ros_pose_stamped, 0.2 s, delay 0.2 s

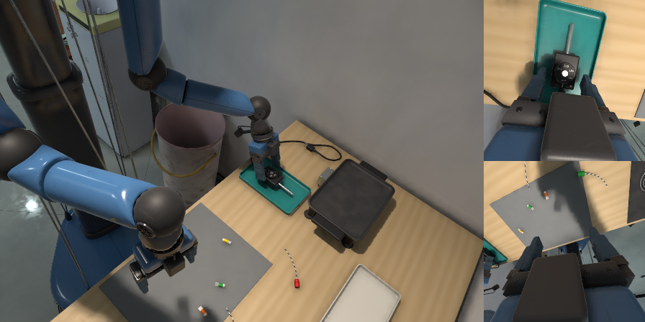R 516 0 224, 0 0 -100, 0 -100 0, 94. L 350 467 49, 40 7 -91, 18 -98 0, 69. Base. Camera 764 -110 892, -44 47 -76, 61 78 13
right_pose: {position: {x: 0.5156, y: 0.0003, z: 0.2244}, orientation: {x: 1.000, y: 0.000, z: 0.000, w: 0.000}}
right_gripper: {position: 0.0940}
left_pose: {position: {x: 0.3503, y: 0.4665, z: 0.0492}, orientation: {x: -0.974, y: -0.088, z: -0.206, w: 0.019}}
left_gripper: {position: 0.0690}
base: {forward: 0.0000, left: 0.0000, turn_left: 0.000}

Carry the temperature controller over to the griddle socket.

right_pose: {position: {x: 0.5155, y: 0.0001, z: 0.2244}, orientation: {x: 1.000, y: 0.000, z: 0.000, w: 0.000}}
left_pose: {position: {x: 0.3596, y: 0.4679, z: 0.0275}, orientation: {x: -0.974, y: -0.088, z: -0.206, w: 0.020}}
